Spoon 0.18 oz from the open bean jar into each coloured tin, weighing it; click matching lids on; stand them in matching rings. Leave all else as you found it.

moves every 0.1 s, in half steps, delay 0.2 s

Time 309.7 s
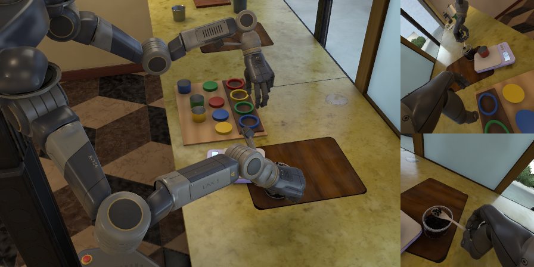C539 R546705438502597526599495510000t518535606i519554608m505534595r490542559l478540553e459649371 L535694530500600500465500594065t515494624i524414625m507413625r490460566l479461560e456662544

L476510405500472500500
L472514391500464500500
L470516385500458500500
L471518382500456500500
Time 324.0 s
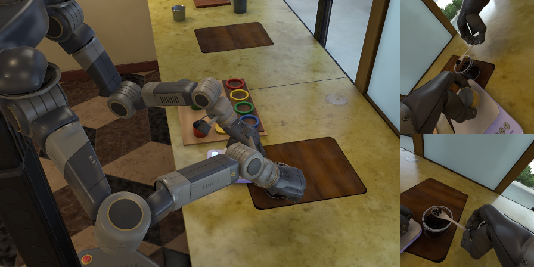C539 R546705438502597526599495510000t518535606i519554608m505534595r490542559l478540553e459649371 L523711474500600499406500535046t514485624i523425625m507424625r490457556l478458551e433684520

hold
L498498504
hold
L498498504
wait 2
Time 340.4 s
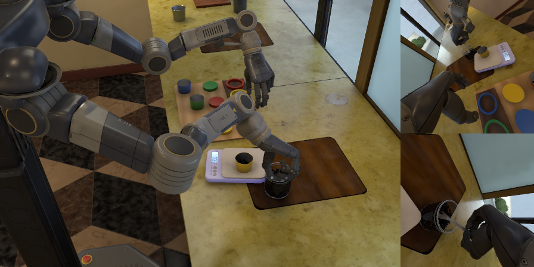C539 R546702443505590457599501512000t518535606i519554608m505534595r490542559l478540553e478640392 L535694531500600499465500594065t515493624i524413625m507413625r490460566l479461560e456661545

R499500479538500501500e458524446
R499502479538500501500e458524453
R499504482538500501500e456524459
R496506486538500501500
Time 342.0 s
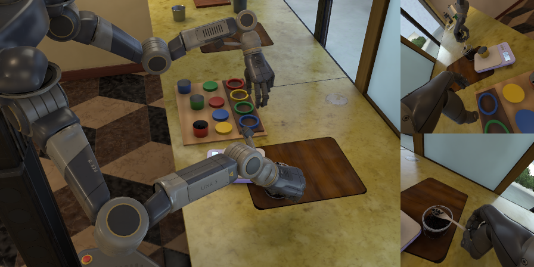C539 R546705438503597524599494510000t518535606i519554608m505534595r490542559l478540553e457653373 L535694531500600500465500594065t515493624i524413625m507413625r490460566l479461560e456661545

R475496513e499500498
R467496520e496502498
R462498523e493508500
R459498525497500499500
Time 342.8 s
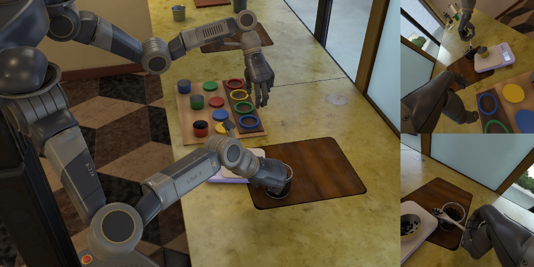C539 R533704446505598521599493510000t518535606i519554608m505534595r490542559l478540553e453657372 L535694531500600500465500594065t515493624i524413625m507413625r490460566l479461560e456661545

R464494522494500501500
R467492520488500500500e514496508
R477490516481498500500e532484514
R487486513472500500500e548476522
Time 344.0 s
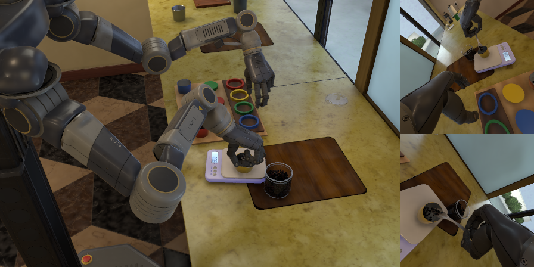C539 R524695454506593465599499512000t518535606i519554608m505534595r490542559l478540553e478644395 L535694531500600500465500594065t515493624i524413625m507413625r490460566l479461560e456661545

R497474534450500498500
R498478536452500498500
R496484533458500500500
R497488525465500500500
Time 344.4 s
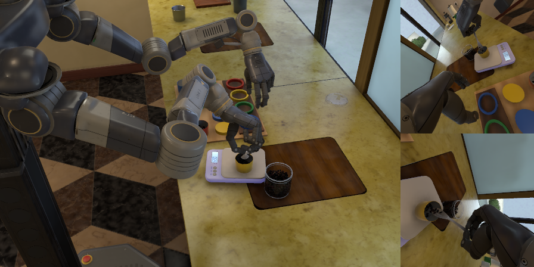C539 R524688461506570429599503511000t518535606i519554608m505534595r490542559l478540553e485638418 L535694531500600500465500594065t515493624i524413625m507413625r490460566l479461560e456661545

R498484515478498499500
R499478505490498499500
R505470492495500499500e504480502
R512464481e507472491
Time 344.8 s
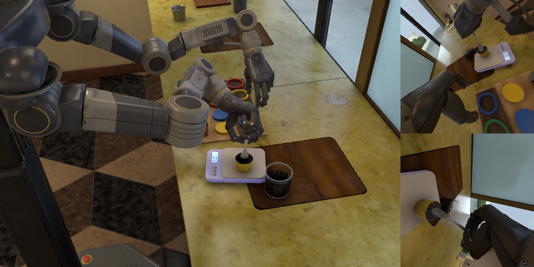C539 R524684465506556417599505511000t518535606i519554608m505534595r490542559l478540553e486635429 L535694531500600499465501594065t515493624i524413625m507413625r490460566l479461560e456661545

R527472467498500501500
R541486456498500501500
R551496448
R555500444499500498500
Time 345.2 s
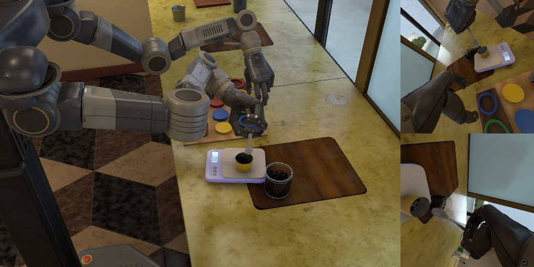C539 R530679459506554416599505511000t518535606i519554608m505534595r490542559l478540553e487631424 L535694531500600499465501594065t515493624i524413625m507413625r490460566l479461560e456661545

R553502445
R549506450
R537518461498500501500e498502485
R525534476e498512501
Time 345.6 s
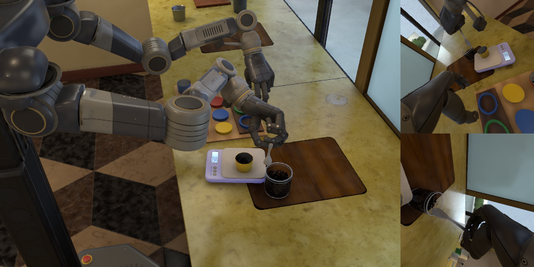C539 R541679448506554416599505510000t518535606i519554608m505534595r490542559l478540553e487630416 L535694531500600499465500594065t515493624i524413625m507413625r490460566l479461560e456661545

R512544493e496522509
R502550503502498499500e497526514
R498546504508498498500
R497538502515500498500
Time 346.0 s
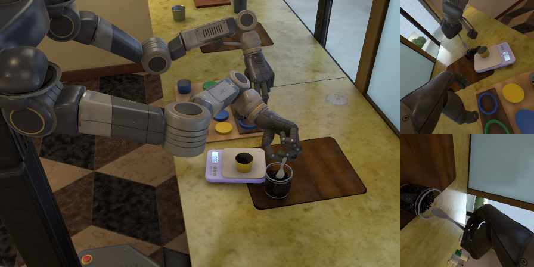C539 R546689444506553416599506510000t518535606i519554608m505534595r490542559l478540553e486634417 L535694531500600499465500594065t515493624i524413625m507413625r490460566l479461560e456661545

R496530498525500499500
R498526492533500501500
R498524492536500502500
R499520494538500501500
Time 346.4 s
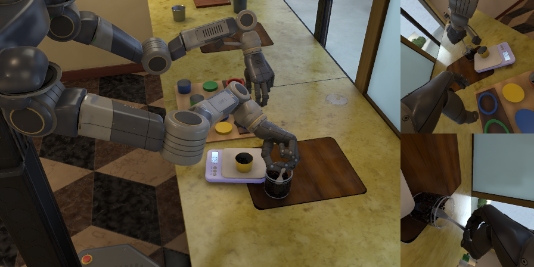C539 R546696445506565424599503511000t518535606i519554608m505534595r490542559l478540553e484638411 L535694531500600499465501594065t515493624i524413625m507413625r490460566l479461560e456661545

R499516494538500501500e482510448
R498510492538500501500e480506444
R497504488538500501500
R497500483538500501500
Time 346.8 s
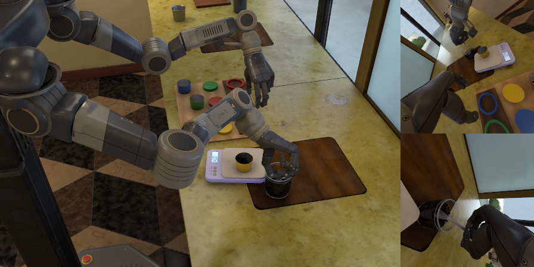C539 R546702444505586449599501512000t518535606i519554608m505534595r490542559l478540553e481640398 L535694531500600499465500594065t515493624i524413625m507413625r490460566l479461560e456661545

R498498480538500501500
R497498479538500501500
R498500478537500499500
R498502480538500501500e457522456
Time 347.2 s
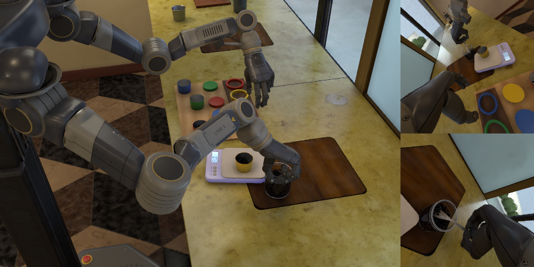C539 R546702442505596472599498512000t518535606i519554608m505534595r490542559l478540553e472645385 L535694531500600499465500594065t515493624i524413625m507413625r490460566l479461560e456661545

R498504485538500501500e458522462
R499508487538500501500e458526469
R498510489536500502500e461528477
R499508491532500499500e465526484
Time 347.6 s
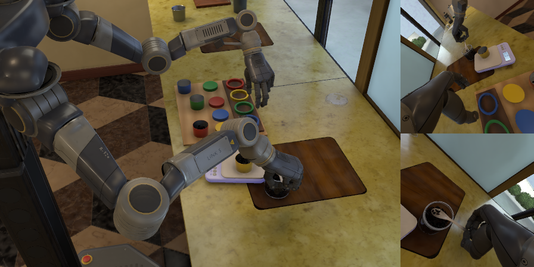C539 R546703439505600500599495511000t518535606i519554608m505534595r490542559l478540553e463651376 L535694531500600500465500594065t515493624i524413625m507413625r490460566l479461560e456661545

R497506495525500499500e475520489
R497504499516500500500
R498500501507500500500
hold
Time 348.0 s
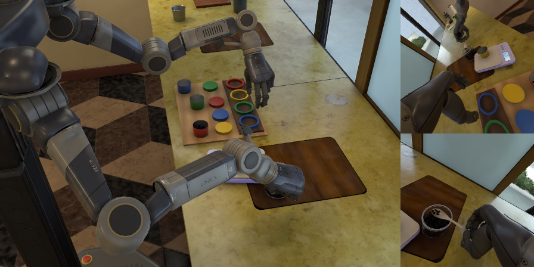C539 R546705438504597523599493509000t518535606i519554608m505534595r490542559l478540553e456655373 L535694531500600500465500594065t515493624i524413625m507413625r490460566l479461560e456661545

hold
hold
hold
hold
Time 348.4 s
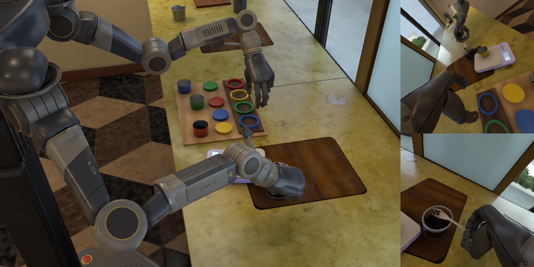C539 R546705438504597524599493509000t518535606i519554608m505534595r490542559l478540553e456655373 L535694531500600500465500594065t515493624i524413625m507413625r490460566l479461560e457661545

R490498503
R484498508
R474498515
R466496521
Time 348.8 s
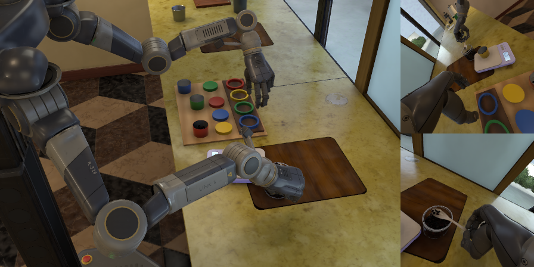C539 R545705438504597524599493509000t518535606i519554608m505534595r490542559l478540553e455656373 L535694531500600500465500594065t515493624i524413625m507413625r490460566l479461560e457661545

R461496524497500499500
R459498525
R458498523497500499500
R458496523e494506501
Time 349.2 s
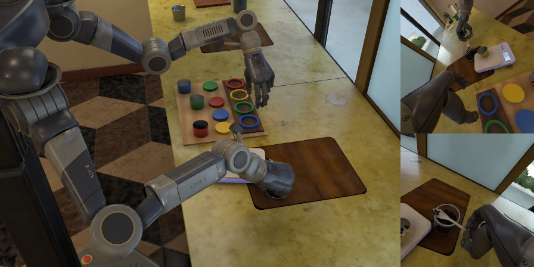C539 R538705443505597523599493509000t518535606i519554608m505534595r490542559l478540553e452659373 L535694531500600500465500594065t515493624i524413625m507413625r490460566l479461560e456661545

R459496525498500501500
R461496524497502502500
R462496523493502500500
R468492521488500500500
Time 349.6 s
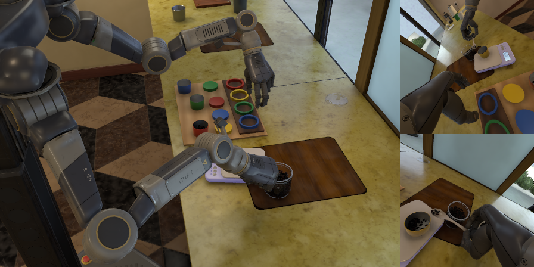C539 R529704448505598522599493509000t518535606i519554608m505534595r490542559l478540553e450661373 L535694531500600500465500594065t515493624i524413625m507413625r490460566l479461560e457661545

R479488515478498502500
R490482511469498500500
R496480512464500498500e565464534
R498480513462500499500e570460542
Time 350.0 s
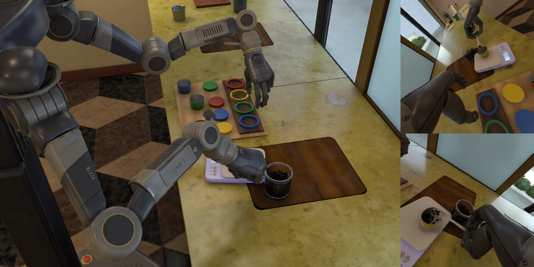C539 R524702451505600509599495510000t518535606i519554608m505534595r490542559l478540553e456659376 L535694531500600500465500594065t515493624i524413625m507413625r490460566l479461560e457661545

R498478515460500499500e570460554
R497476518458500500500e569460564
R497472523453500500500
R498470527451500499500
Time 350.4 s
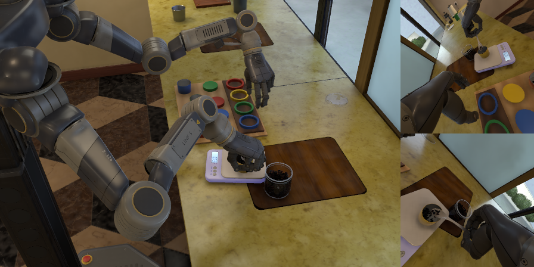C539 R524698453506598479599497511000t518535606i519554608m505534595r490542559l478540553e471650387 L535694531500600500465500594065t515493624i524413625m507413625r490460566l479461560e457661545

R497470530451500499500
R496474533451500499500
R497478534450500498500
R497480534452500498500e521470604
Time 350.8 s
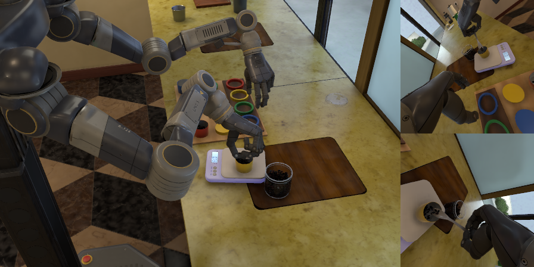C539 R524690459506580441599501512000t518535606i519554608m505534595r490542559l478540553e483642408 L535694531500600500465500594065t515493624i524413625m507413625r490460566l479461560e457661545

R495484531461500500500
R497486523471500499500
R499480510483500499500
R501472497
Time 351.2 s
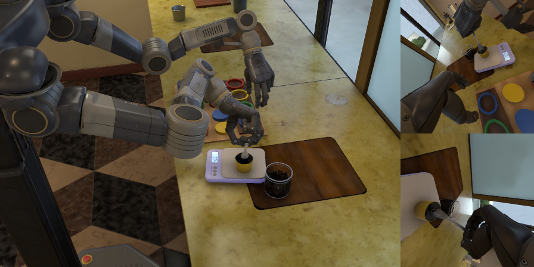C539 R524686464506560421599504511000t518535606i519554608m505534595r490542559l478540553e485638427 L535694531500600499465500594065t515493624i524413625m507413625r490460566l479461560e456661545

R510468485497498499500
R523468472
R538480458498500501500
R549492450e504484467
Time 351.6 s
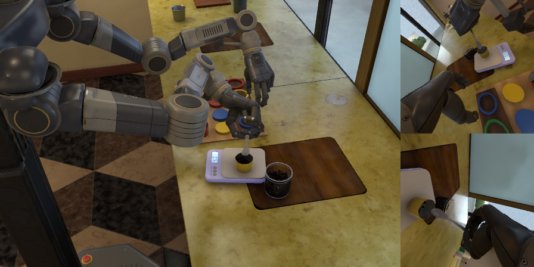C539 R527679462507555417599504511000t518535606i519554608m505534595r490542559l478540553e486634426 L535694531500600499465501594065t515493624i524413625m507413625r490460566l479461560e456661545

R555498444
R555502444499500498500
R551508448
R543514455
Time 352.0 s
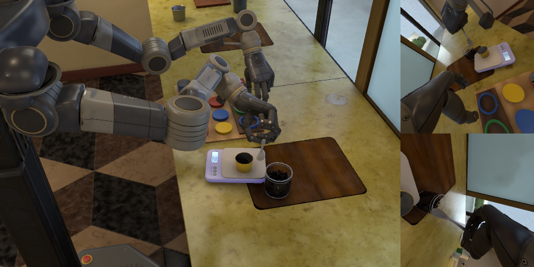C539 R537679452506555417599505510000t518535606i519554608m505534595r490542559l478540553e487632417 L535694531500600499465501594065t515493624i524413625m507413625r490460566l479461560e456661545

R527530472
R513546490
R504552502e498522520
R498550508
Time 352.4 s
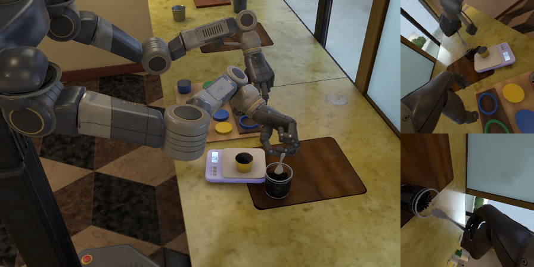C539 R546684444506554416599504510000t518535606i519554608m505534595r490542559l478540553e486635415 L535694531500600500465500594065t515493624i524413625m507413625r490460566l479461560e456661545

R498542508507500500500
R496538505514500501500
R496532498523500500500
R497528495532498499500
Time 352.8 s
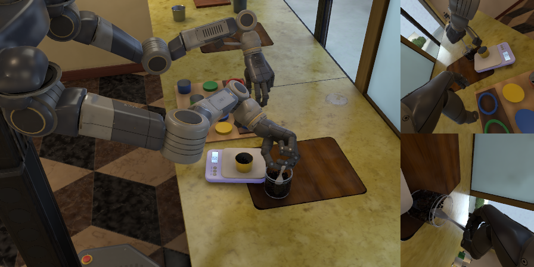C539 R546695446506557418599504510000t518535606i519554608m505534595r490542559l478540553e485639416 L535694531500600499465500594065t515493624i524413625m507413625r490460566l479461560e456661545

R499522494538500501500
R497518495538500501500e486510450
R499510494538500501500e484508447
R498504489538500501500e479510442
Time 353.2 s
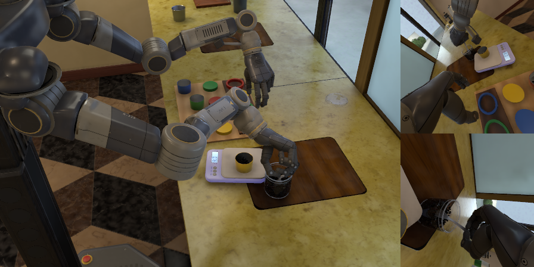C539 R546702446506578437599501511000t518535606i519554608m505534595r490542559l478540553e482642406 L535694531500600499465500594065t515493624i524413625m507413625r490460566l479461560e456661545

R498498485538500501500
R498494480538500501500
R498494478538500501500
R498494478537500499500
